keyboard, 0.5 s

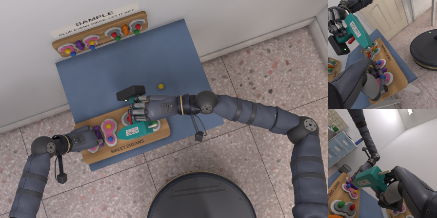R -87 1220 161, -72 69 7, -68 -69 -24, 22, tips 16 26 125, 21 64 125, 4 63 125, -12 61 122, -28 60 109. L -254 1351 71, 0 100 0, -94 0 -33, 2, tips 18 -34 106, 18 -58 108, 7 -45 63, -10 -43 56, -22 -42 51. Base. Camera 2164, 0 99 14, 100 0 0

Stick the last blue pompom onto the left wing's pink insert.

R> x15 L> d1 f11 w1 thumb 0 4 1 index 0 -6 2
